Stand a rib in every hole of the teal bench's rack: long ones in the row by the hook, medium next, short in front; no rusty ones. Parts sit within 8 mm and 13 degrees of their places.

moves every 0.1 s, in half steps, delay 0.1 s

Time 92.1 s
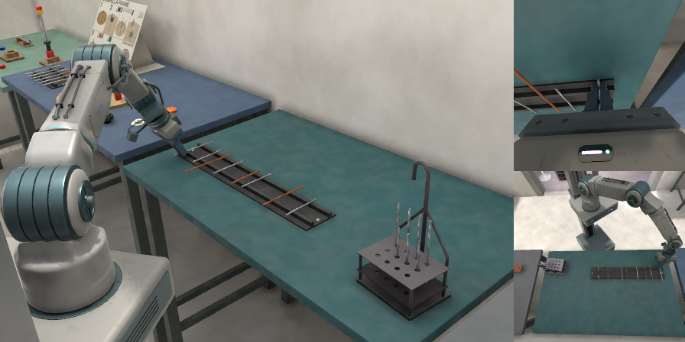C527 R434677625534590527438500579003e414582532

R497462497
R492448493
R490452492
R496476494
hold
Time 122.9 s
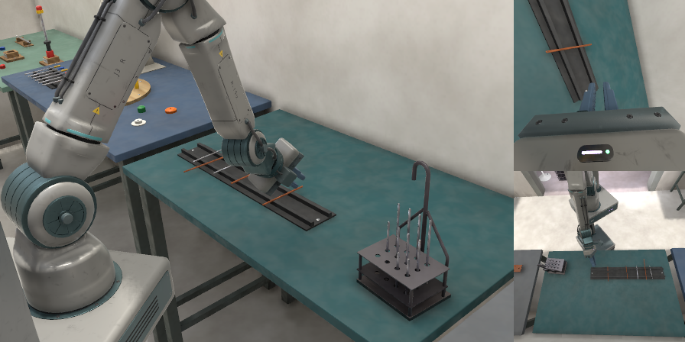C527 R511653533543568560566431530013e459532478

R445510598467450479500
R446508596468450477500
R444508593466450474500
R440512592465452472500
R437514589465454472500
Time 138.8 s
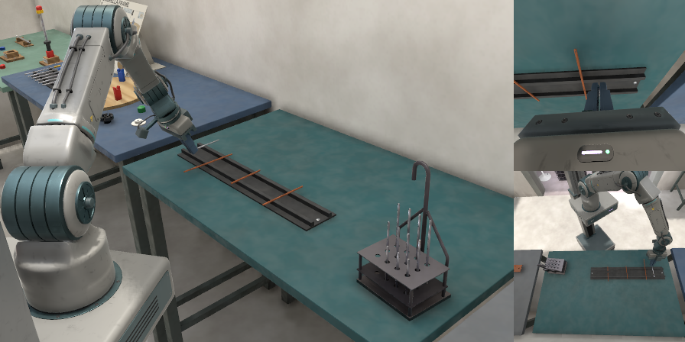C527 R444667609532590528435500576003e422561524

R500500500
hold
R503498499e494498500
R518494497503508503500
R533486494509518505500
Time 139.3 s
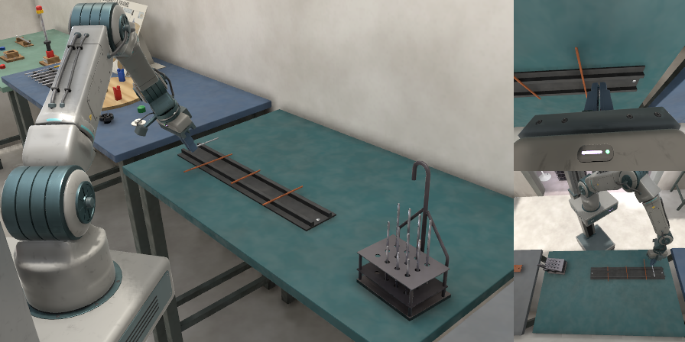C527 R444666609532591527435500576003e421560523

R557478481515530507500
R572470467518538510500
R584466450521546513500
R587466434524552516500
R580468423526554517500
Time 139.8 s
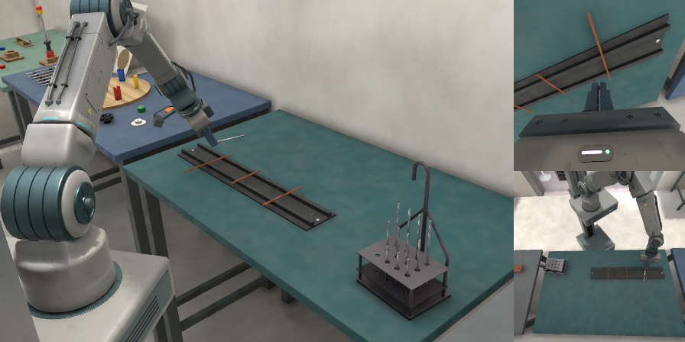C527 R462659600534589530466482592003e425552518

R574470415527552515500
R571474412527552515500
R568476409528552518500
R565476405529550520500
R561478404531550521500
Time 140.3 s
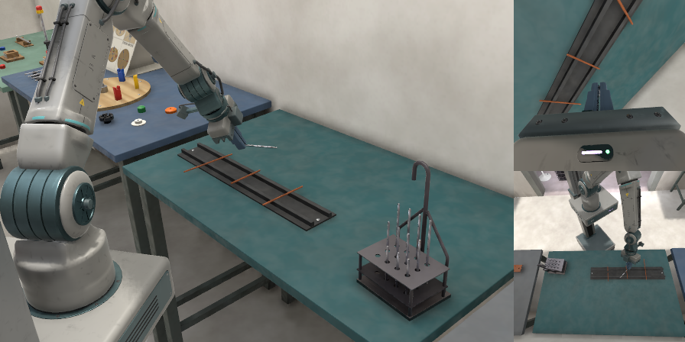C527 R482652577536586536517455588003e428538506

R559480404532550519500
R557480403532548519500
R555480402533548521500
R554482400533548521500
R552484399534546519500
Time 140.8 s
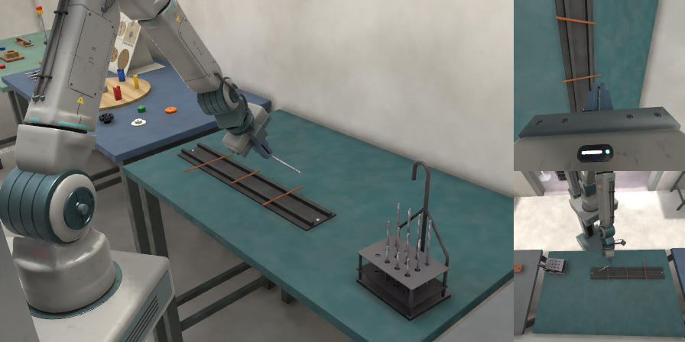C527 R497646550539580545562441552003e437528490

R549484400536546520500
R550484399538548519500
R550486399538548519500e543488419
R550486399537548516500
R551486397537548514500
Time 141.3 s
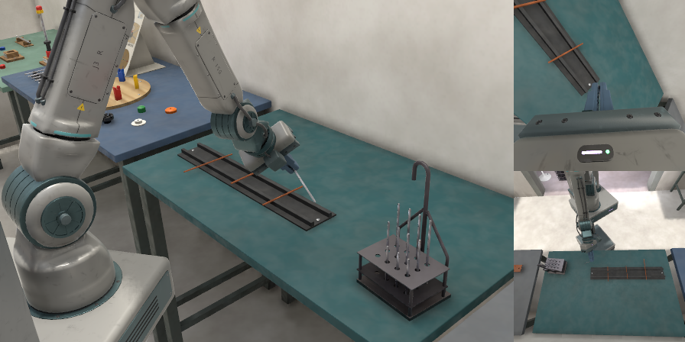C527 R511642523548571552584446497003e449522469

R550488399540548513500
R550490399541550511500
R550490399539550511500
R549490400539552509500
R551492403542552505500
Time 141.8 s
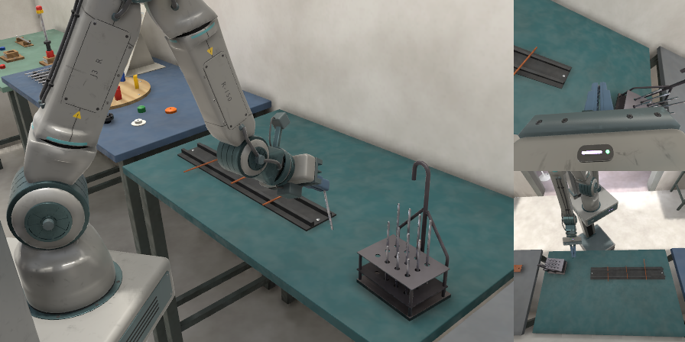C527 R525638495565558549574467442003e456522454

R552494405541552503500
R548498417537546502500
R543500434532538500500
R536502455523528499500
R527502475517520499500
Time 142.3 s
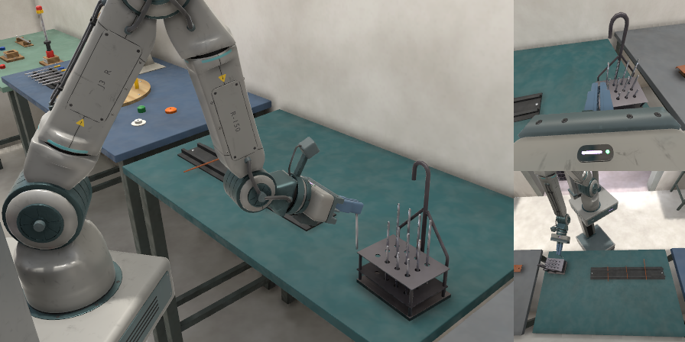C527 R537637473582545536543495410003e465526446

R514502490
hold
R500500500500500500500
hold
R502500501500500500508
R511500499
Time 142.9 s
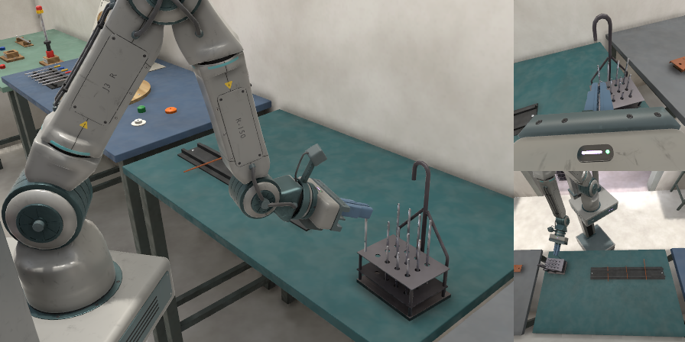C527 R540638471584543533537500407003e468528445

R521502501
R525502500
R523502499
R515504499e511506491
R507508498
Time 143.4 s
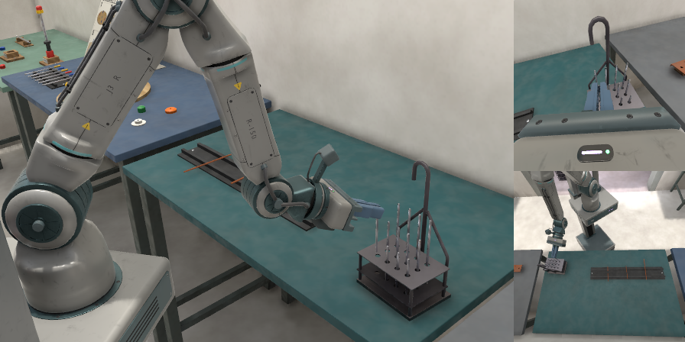C527 R546638471584543533537500407003e470529445

R503512499
R500518500
R500532500
R500546500
R500552500
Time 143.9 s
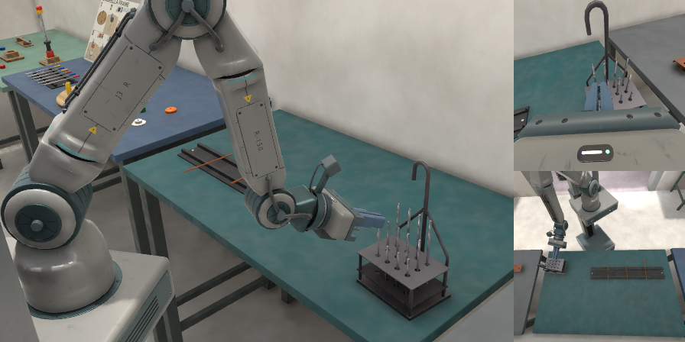C527 R546644471584543533537500407003e475533444

R500552500
R500542500
R500530500
R498516499
R500508500
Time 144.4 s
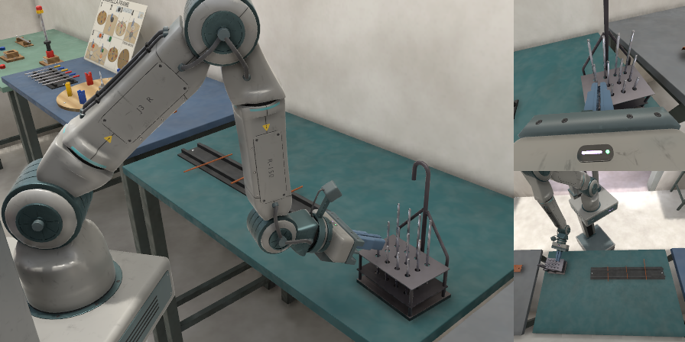C527 R546656471584543533537500407003e485543445

hold
hold
hold
hold
R500500500500500500510
hold
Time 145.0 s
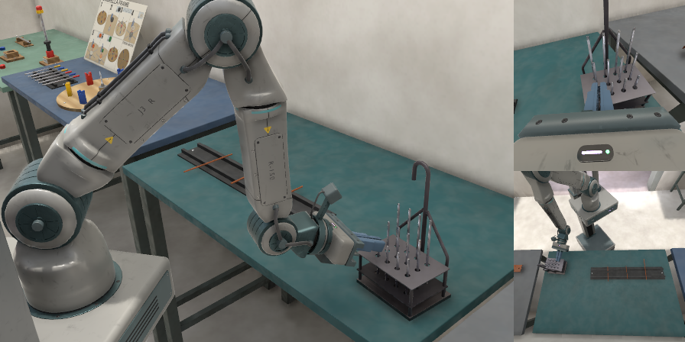C527 R546656471584543533537500407003e485544445

hold
hold
R496498499
R487492496
R476482490500500500527
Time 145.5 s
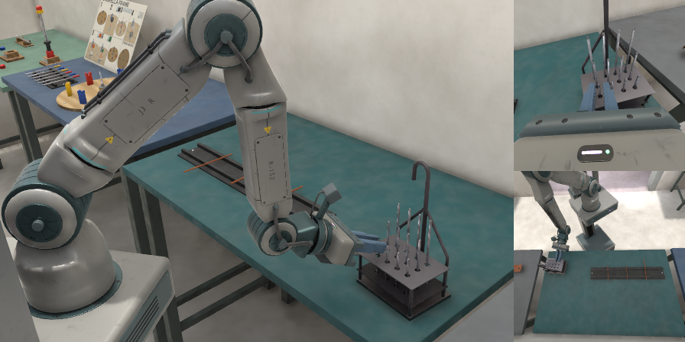C527 R546656471584543533537500407013e485544445

R463464486499500504500
R457446484497500510500
R465434486492500518500
R476430490489500528500
R483430494487500534500
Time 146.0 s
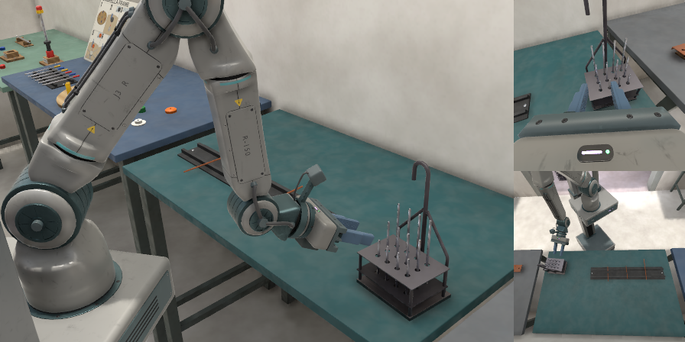C527 R537645467581550532537500407040e471530443

R489432496487500534500
R494440500489500532500
R496450499491500527500
R499464497491500520500
R501476496494500513500
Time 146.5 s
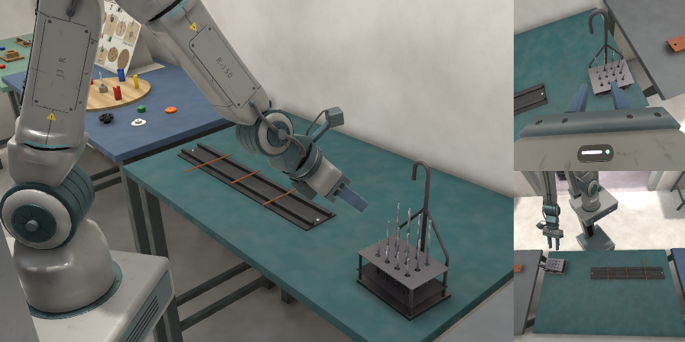C527 R534628467563573526537501407040e444515439

R501488498
R500496500499500502500
hold
hold
hold
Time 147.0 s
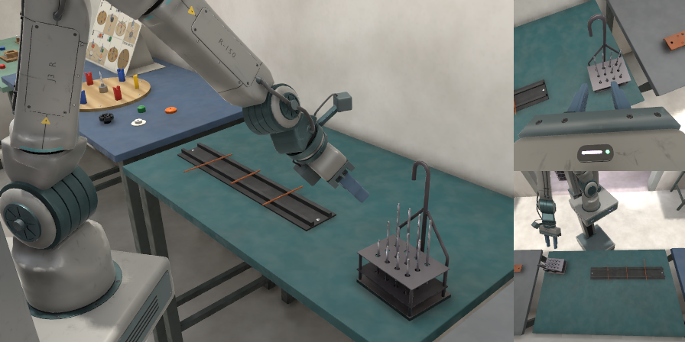C527 R534624466559578523537500407040e442515433

hold
hold
hold
hold
hold
